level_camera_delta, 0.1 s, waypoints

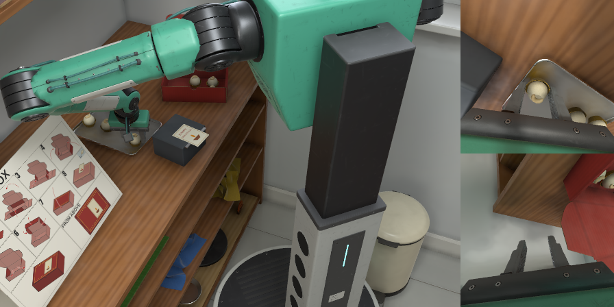R 82 1024 1617, -36 65 67, -89 -4 -44, 38. L -294 1152 1273, 1 97 26, -100 0 4, 41. Base. Camera 1999, 0 69 72, 100 1 0

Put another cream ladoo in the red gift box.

R500500500 L501464504501500501499 B500500500
